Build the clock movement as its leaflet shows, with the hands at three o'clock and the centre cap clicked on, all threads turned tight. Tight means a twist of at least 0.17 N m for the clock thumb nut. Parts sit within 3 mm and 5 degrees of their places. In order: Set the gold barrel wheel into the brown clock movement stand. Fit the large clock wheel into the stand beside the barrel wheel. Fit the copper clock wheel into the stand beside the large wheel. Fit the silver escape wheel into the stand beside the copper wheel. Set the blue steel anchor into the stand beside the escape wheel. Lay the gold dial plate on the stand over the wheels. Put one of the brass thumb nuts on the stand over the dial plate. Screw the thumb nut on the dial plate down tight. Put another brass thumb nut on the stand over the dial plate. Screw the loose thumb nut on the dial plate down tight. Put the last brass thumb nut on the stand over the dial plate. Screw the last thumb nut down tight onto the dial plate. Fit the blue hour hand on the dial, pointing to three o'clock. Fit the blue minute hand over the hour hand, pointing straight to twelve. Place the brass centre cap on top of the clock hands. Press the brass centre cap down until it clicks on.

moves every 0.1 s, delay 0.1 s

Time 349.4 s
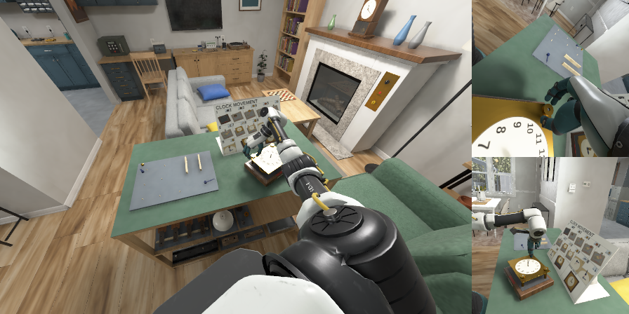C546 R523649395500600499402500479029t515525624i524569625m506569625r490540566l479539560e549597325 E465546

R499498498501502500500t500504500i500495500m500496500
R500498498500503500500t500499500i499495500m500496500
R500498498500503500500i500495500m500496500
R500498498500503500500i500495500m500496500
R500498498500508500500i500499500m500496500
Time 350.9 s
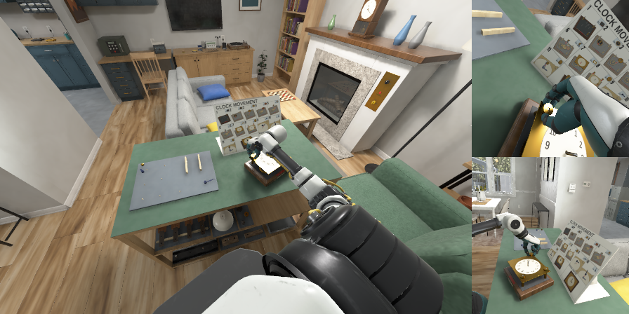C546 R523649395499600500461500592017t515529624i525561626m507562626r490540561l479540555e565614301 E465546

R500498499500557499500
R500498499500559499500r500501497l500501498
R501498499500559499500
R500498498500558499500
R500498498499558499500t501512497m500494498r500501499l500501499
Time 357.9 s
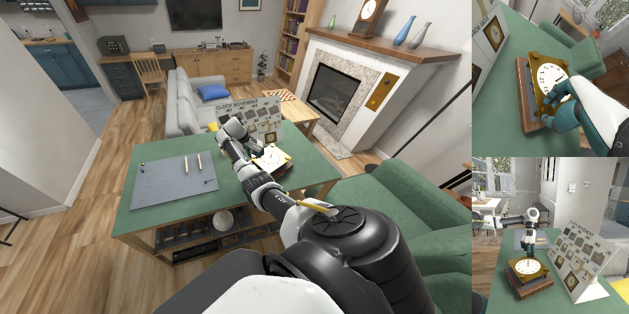C546 R524649396500600500599500485017t514528624i524560625m506561625r490543556l478542551e514602322 E465546

R500497498500521500500
R500497498500508500500
Rt503514496i498493498m500495498
hold
Rt503513496
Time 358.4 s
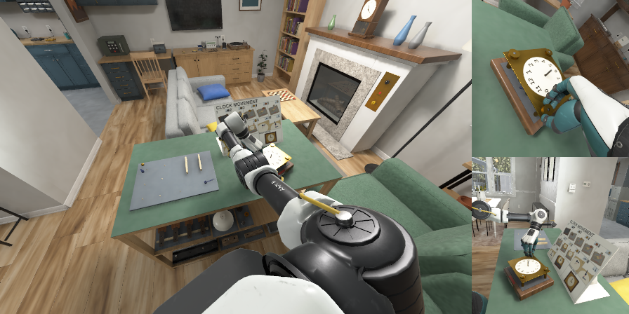C546 R524649395500600500592500460017t514528624i524560625m506561625r490543556l478542551e512595326 E465546

Rt501506499i500496499m500497499
R500498498500498500500t500499500i501500500m500500499
R499498499500489500500t500497500i500502500m500502500
R499498499500475500500t500496500i500504500m500504500
R500498498501466500500t500495500i500508499m500507500r500499502l500499502
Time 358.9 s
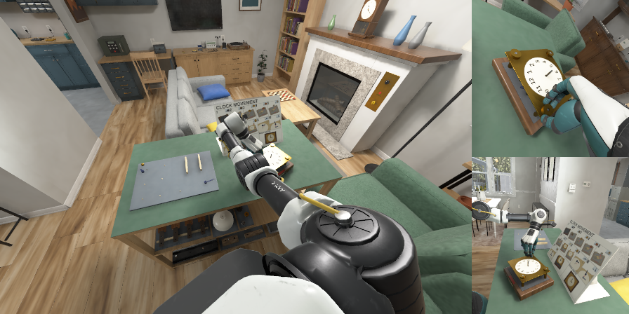C546 R524649396500600500595500470021t514526624i524562626m506563625r490543556l478542551e514601322 E465546

R500498498501458500500t500499500i500507500m500507500r500499504l501498503
R500498498500450500500t501500500i500504500m501504500r501497505l501498506
R500499498500444500500r500499506l501499503
R500499498500441500500t501501500r500500504
R499498499500441500500r500501503l500500502
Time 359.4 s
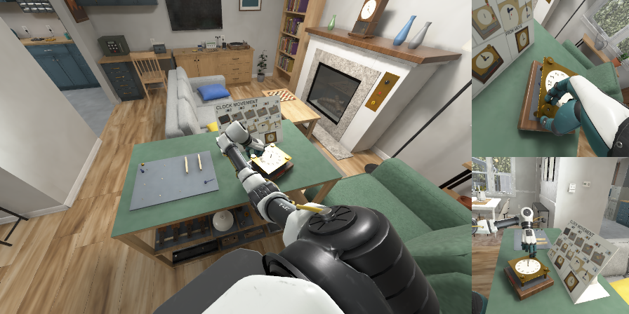C546 R524649396500600500591500542030t515524624i524569625m506569625r490540561l479540556e525617309 E465546

R499497499500441500500r500500502
R499498499501441500500r500500502
R499498499500441501500l500500502
R499498499500442501500r500500501
R499498499500445501500
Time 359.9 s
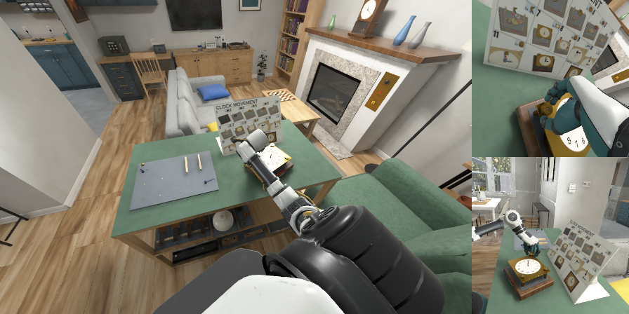C546 R524649396501600500499500600029t515525624i524569625m507569625r490541565l478539559e559618300 E465546

R499498499500448501500
R499498499499451501500
R499497500499455501500
R499498500499457501500
R500498500499456501500
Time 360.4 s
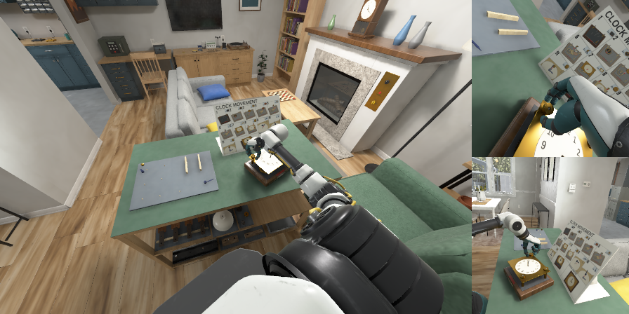C546 R523649395502600500423501564029t515525624i524569625m507569625r490540566l478540559e569606308 E465546

R500498500499455501500
R499497499500455501500
R499497499500456501500
R498497498500463501500
R498497498499478500500
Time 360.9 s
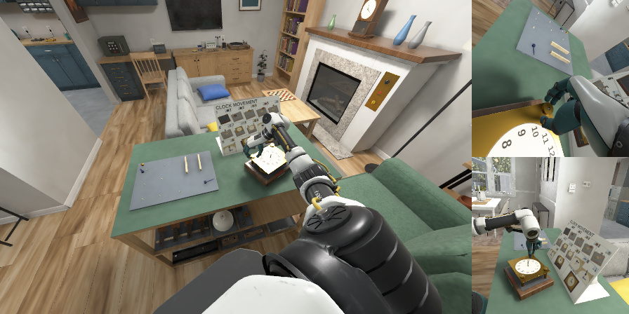C546 R523649396500600500400500492029t515525624i524569625m507569625r490540566l478540559e552599323 E465546

R499498497
R501498497500499499500
hold
Rt500503500i500496500m500497500
R499498499500501500500t500505500i500495500m500495500
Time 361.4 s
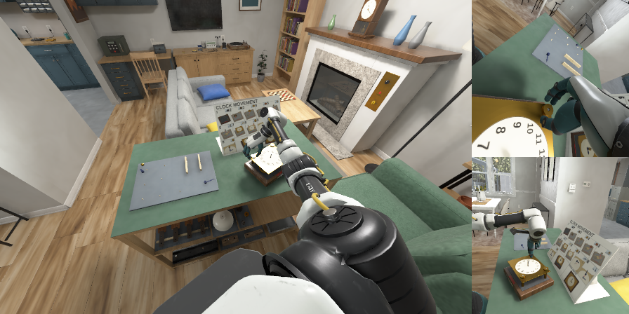C546 R523649395500600500402500480029t515525624i524568625m507569625r490540566l478540559e549598324 E465546

R499498498500502500500i500495500
R500498498500502500500t500504500i500495500m500495500
R500498498500502500500t500499500i500495500m500495500
R499497498500503500500i500495500m500495500
R500498498501504500500t500504499i499499499m500499499
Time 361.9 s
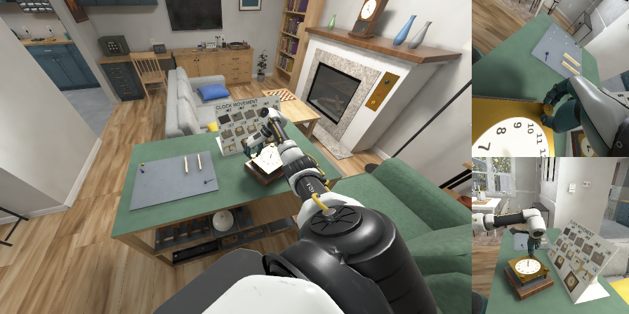C546 R523649395500600500402500483020t515527625i524561626m507563626r490540566l478540559e550598324 E465546

R501498499501517500500t501512498i499498499m499499499r500500499l501500499
R502499499500533500500t502517496i499496498m499497498r500500497l501500497
R501498498500543500500t502516496i499493498m499494498
R500498498500545500500t501514496i498491497m500493497r500500497
R499498499501546500500m500492497r500500497l501501498
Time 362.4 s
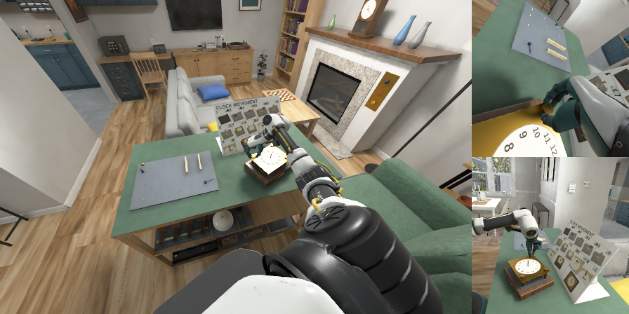C546 R523649395501600500404501529017t515531624i524562626m506563625r490540563l479540557e566604312 E465546

R499498499501545501500l501501498
R499498499501545501500r500500497l500501498
R499498499500545500500
R499498499500549500500r500501497l500500498
R500498500500552500500
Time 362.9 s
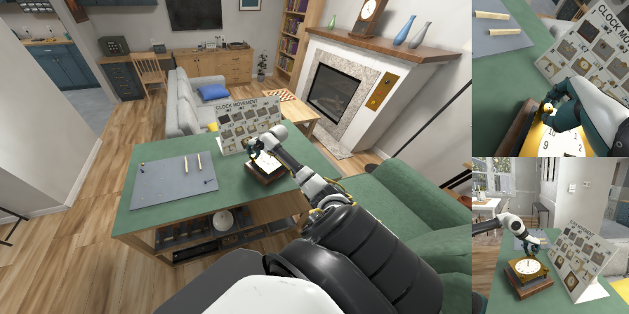C546 R523649395500600500446500584017t514530624i524562625m506563625r490540560l479541554e569610303 E465546

R500498500500555499500r500501498l500501498
R500498500500557499500
R500498499500559499500r500501498l500501498
R501498499500559499500
R501498499499559499500
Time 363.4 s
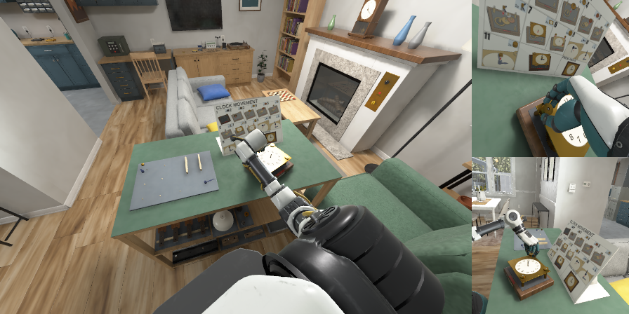C546 R524649396499600500548500588017t515530624i524562625m506562625r490542556l478542551e538622302 E465546

R501498499499559499500
R500498499500558499500
R500498498500558499500
R500497498500550499500
R500497498500542499500
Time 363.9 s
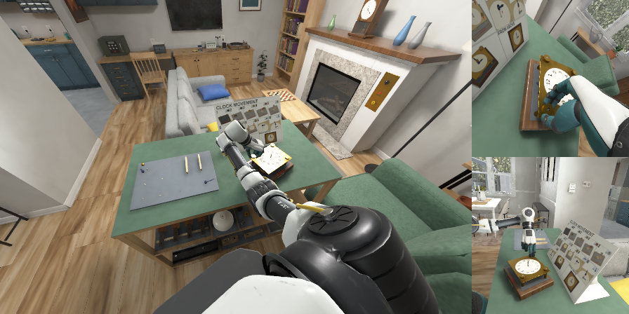C546 R524650396499600500599500514017t514529624i524561625m506561625r490542556l478542551e520612314 E465546

R500498498500537500500
R501497498500526500500
R500497498500513500500
hold
hold
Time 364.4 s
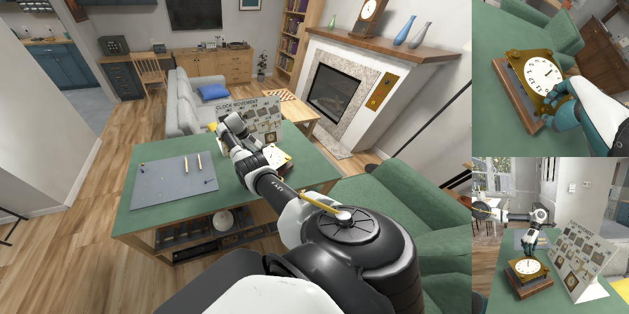C546 R524649395500600500592500460017t514529624i524561625m506562625r490542556l478542551e512595326 E465546

R500498498500498500500i499494498m500495498r499501500
R500498498500495500500t501506498i500497499m500498499
R500498498500483500500t500499500i500501500m500501500r500499500
R500498498500471500500t500497500i500502500m500502500r501499500
R500498498500463500500t500495500i500504500m500504500
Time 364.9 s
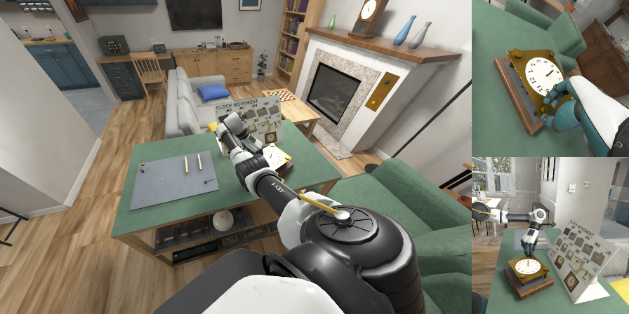C546 R524649395500600500597500475020t515528624i524562625m506563625r490542556l478542551e515603321 E465546

R500498498500455500500t500495500i500507500m500506500r500500503l500499501
R500498499501447500500t500497500i500505500r500499503l500498505
R500498499501442500500t501500500r499499507l500498504
R500498499500441500500i500501500l501499506
R500498498500441500500
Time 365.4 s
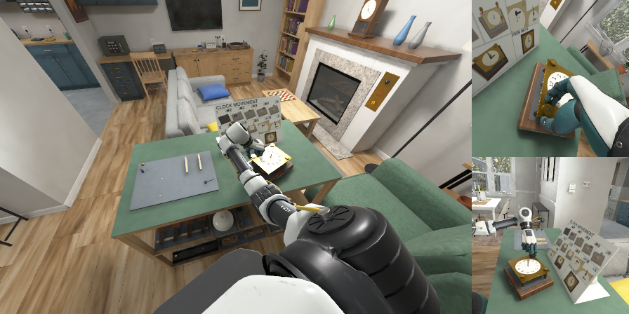C546 R524649396500600500582500558030t515524624i524568625m506569625r490541561l478540555e531620305 E465546

R499498499500441500500r500500502l501500504
R499498499500441500500r500500502l500500502
R498498499500441501500r500500502
R498499498500443501500r500500502
R499498499500445501500
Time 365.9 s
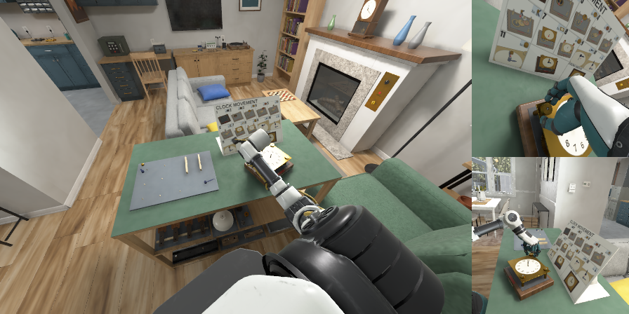C546 R524649396501600500502500600030t515524624i524569625m506569625r490540565l479540559e555620300 E465546

R499498499500449502500
R499497500499453502500
R499498500499456501500
R500498500499456501500
R500498500499455501500
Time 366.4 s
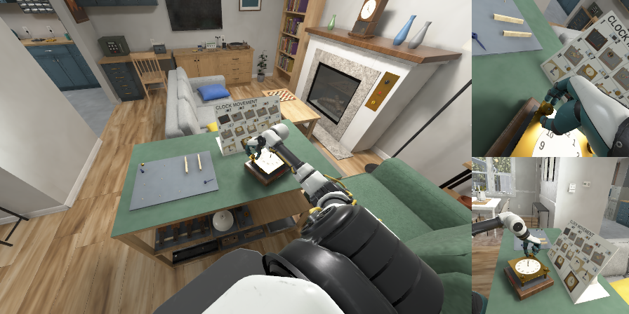C546 R523650395501600500419501559030t515524624i524569625m506569625r490540566l478540559e569605309 E465546

R500497500499455501500
R499497499500456501500
R499497498500457500500
R498497497500468500500
hold
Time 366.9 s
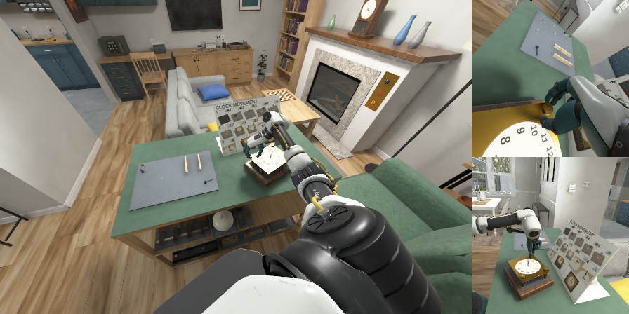C546 R523649395500600500401500487030t515524624i524569625m506569625r490540566l478540559e551598323 E465546

hold
R501498498500500500500
hold
hold
R499498498500501499500t500505500i500495500m500495500
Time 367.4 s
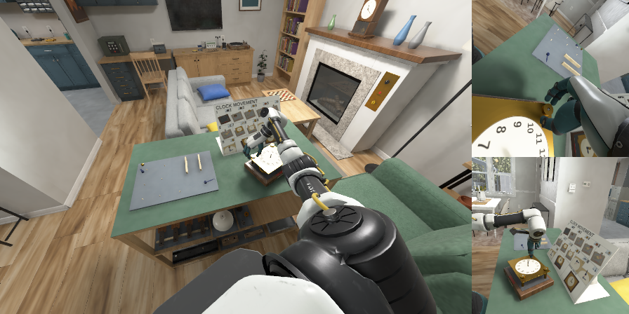C546 R523649395500600500402500480030t515524624i524569625m506569625r490540566l478540559e549598324 E465546

R499498499500502499500
R500498498500502500500t500505500i500495500
R500498498500502500500t500499500i500495500m500495500
R500498498500503500500t500499500i500495500m500495500
R499498499500506500500i500495500
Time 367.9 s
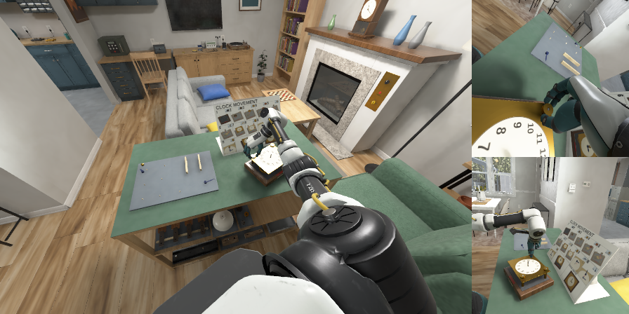C546 R523649395500600500402500482021t515528625i524563625m506564625r490540566l478540559e550598324 E465546

R501498499501520500500t500506499i499499499m500500499
R502498499501536500500t501512497i499498499m500499498r500500498l501500499
R502498498500544500500t501516496i498496498m500497498r500500497l501500497
R500498498500546500500t502514496i498493497m500494497
R499498499501545501500t502512497i498491497m500493497r500500497
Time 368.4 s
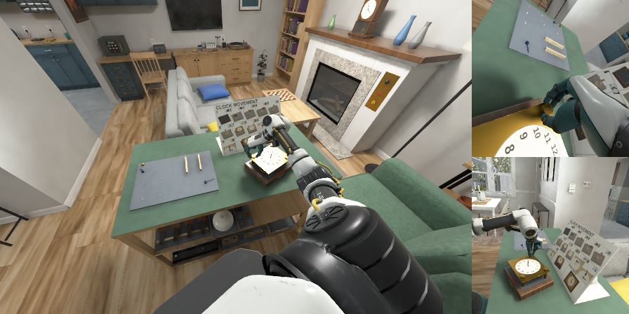C546 R523649396501600499405501532018t515531624i524563626m506563625r490540564l479540557e566604312 E465546

R498498499501545501500r500500497l500500498
R499498499501545500500l500500498
R499498499501546500500i499492498r500500497l500500498
R499498499500549500500m500494498l500501498
R499498500500553500500r500501497l500501498
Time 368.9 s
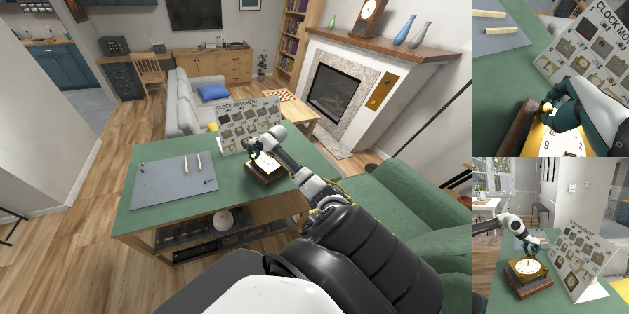C546 R523650396500600500457500590018t515530624i524563625m506562625r490540560l479540554e566614301 E465546

R499498500500556499500
R500498499500557499500r500501498l500501498
R500498499500558499500
R500498499500559499500
R500498499500559499500t501513496r500501499
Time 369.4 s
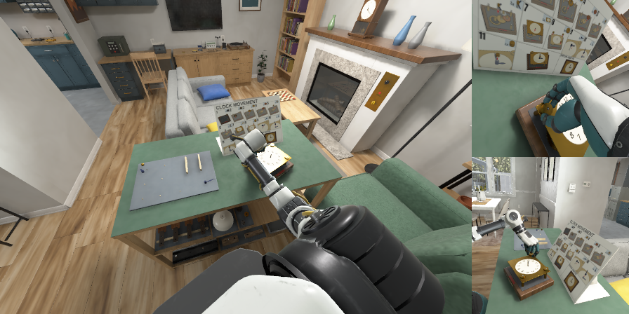C546 R524650396499600500552500586018t515529624i524562625m506562625r490541557l478541551e537622302 E465546

R500498499499559499500
R500498499499559499500
R500498499499557499500
R500497498499550499500
R500497498499542500500
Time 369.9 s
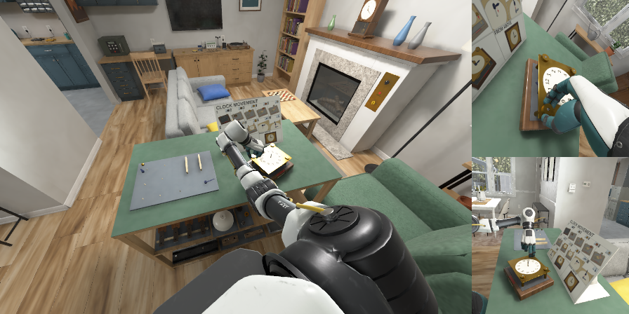C546 R524650396499600501599500511018t514529624i524561625m506561625r490542556l478541551e519611315 E465546

R500497498499536500500t504515496i499495498r499501499
R500497498499524500500
hold
hold
hold
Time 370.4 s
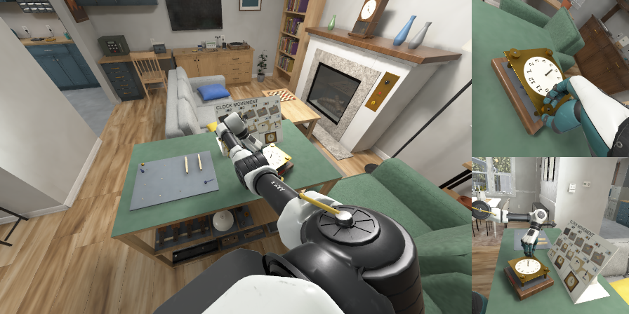C546 R524650396500600500592500461018t514529624i524561625m506562625r490543556l478541551e512595326 E465546

R500497498500499500500t502508498i499497499m500497499
R500497498500496500500t500501500i500499500m500499500
R500498498500483500500t500498500i500502500m500502500
R500498498499469500500t500496500i500504500m500504500
R500498497499461500500t500496500m500504500
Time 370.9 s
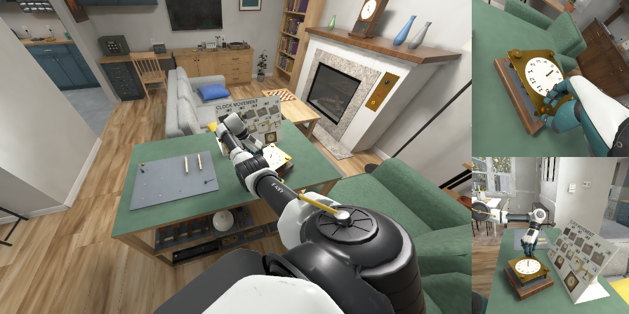C546 R524649396500600501595500469020t514528624i524562625m506563625r490543556l478541551e513599323 E465546

R500498498500453500500i500503500m500503500
R500499498500446500500t500499500i500503500m500503500r500499502l500499502
R500498498500442500500t501500500r500498506l500499503
R499498499500441500500i500502500r500499505l501497504
R499498499500442500500r500499503l501499505
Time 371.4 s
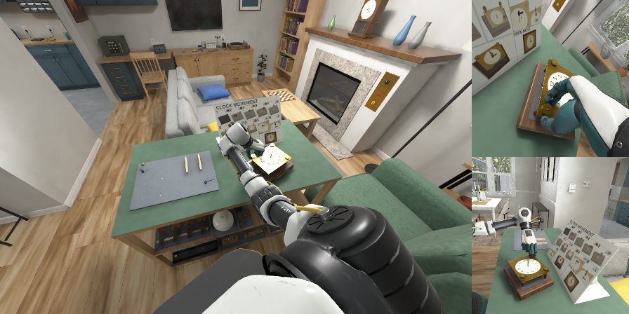C546 R524649396500600500580500560029t514524624i524568625m506568625r490541559l478540553e532621304 E465546

R499498499500441500500r500500502
R499498499500441501500r500500502l500500503
R499498499500441501500r500500502
R498498499500444501500r500500502l500500502
R498498499500446501500r500500502
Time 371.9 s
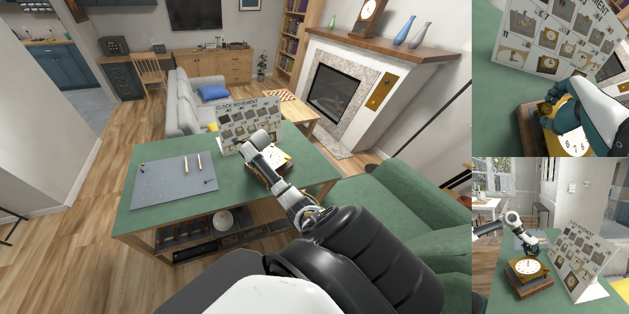C546 R523650396502600500490500599029t515524624i524568625m506569625r490541563l478539558e561617300 E465546

R499498499499449502500r500500502
R500497500499454502500
R500497501499456501500r500499501l501500500
R500498500499456501500
R499497500499456501500
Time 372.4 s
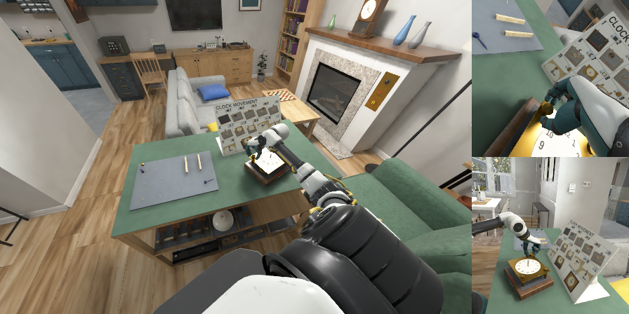C546 R523650395501600500418501557029t515524624i524568625m506569625r490540566l479539559e568605309 E465546

R499497500500456501500
R499497499500455501500
R499498498500457500500
R498497498500470500500
R498497497500486500500
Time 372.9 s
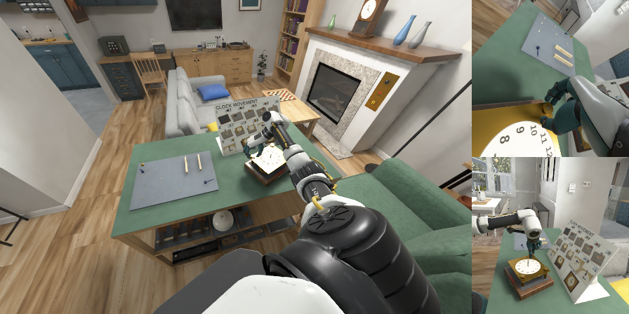C546 R523650395500600500401500486029t515524624i524568625m506569625r490540566l479539559e550598324 E465546

hold
R501498497
hold
Rt500505500i500496500m500495500
R499498499500502500500
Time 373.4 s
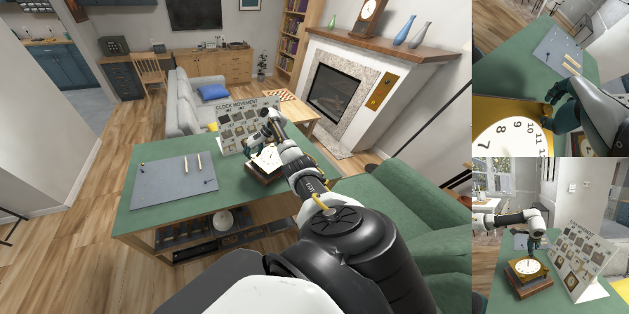C546 R523649395500600500402500479029t515524624i524568625m506569625r490540566l479539559e549598324 E465546

Rt500505500i500496500m500495500
R500498498500503500500t500499500i500496500m500495500
Rt500499500i500496500m500495500
R500498497500503500500i500496500m500495500
R500498498500509499500i500495500m500501500
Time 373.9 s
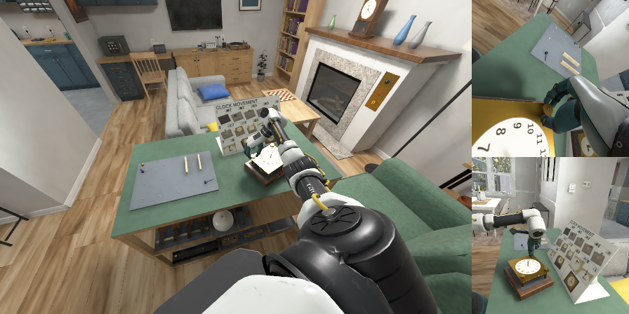C546 R523649395500600500401500483021t515526625i524562625m506561626r490540566l479539559e551598323 E465546

R502499499500525499500i500495500
R502499499500539500500t501506499i499499500m500497499
R501498498501545500500t501511498i498496498m500493498r500501498l500500498
R501498499501546500500t501516496i498493497m500490497r500500497
R500498499501545501500m499489496l501500497
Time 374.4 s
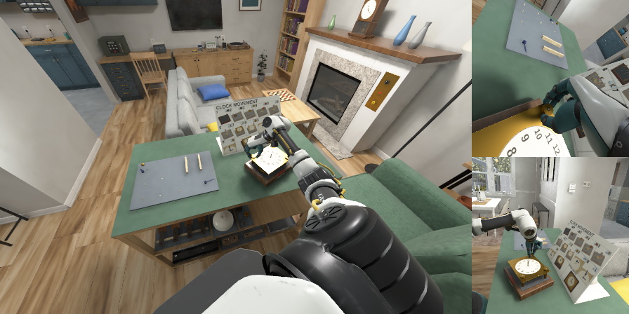C546 R523650395501600500407501537018t515529624i524561626m507563626r490540565l479539559e567605311 E465546

R499498499501545501500t501512496r500500497
R499498499501545500500r500500497l501501498
R500498499500548500500l500500498
R500498499500551500500r500500497l500500498
R500498499500553499500
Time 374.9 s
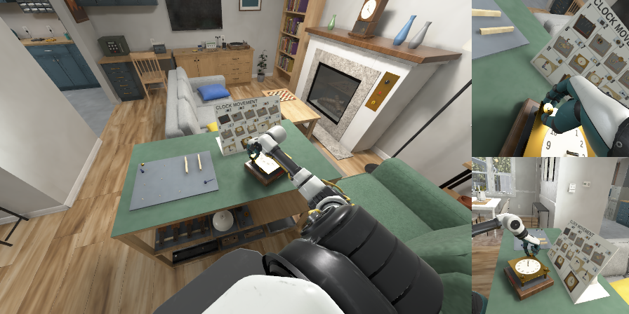C546 R523650395500600500454500589017t515530624i524561625m506562626r490540561l479540555e568612302 E465546

R500498499500556499500r500501497l500501498
R501498499500558499500
R501498498500559499500
R500498498500559499500t500511497i499494498m500493496r500501498l500501498
R500498498500558499500t500513497m500492496
